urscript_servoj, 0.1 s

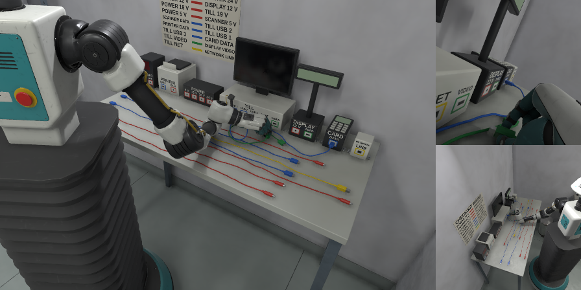R joints 2 31 67 -41 -78 121, 340 -654 25, 11 -59 -80, -30 -79 53, 0, tips 15 36 124, 16 57 125, 6 45 63, -10 43 56, -22 42 51. Torso joints 433. Base. Camera -674 -466 695, 81 1 -59, 3 -100 3
servoj([0.0359, 0.5489, 1.1648, -0.7171, -1.3596, 2.1153])
rq_move(255)
set_thumb([0.015, 0.036, 0.124])
set_index([0.016, 0.057, 0.125])
set_middle([0.006, 0.045, 0.063])
set_ring([-0.010, 0.043, 0.056])
set_little([-0.022, 0.042, 0.051])
set_torso([0.433])
set_base([0.000, 0.000, 0.0000])

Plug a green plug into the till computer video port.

servoj([0.1226, 0.4826, 0.9959, -0.9219, -1.3886, 2.1967])
set_thumb([0.016, 0.046, 0.121])
set_index([0.018, 0.048, 0.122])
set_ring([-0.010, 0.042, 0.056])
set_little([-0.021, 0.042, 0.051])
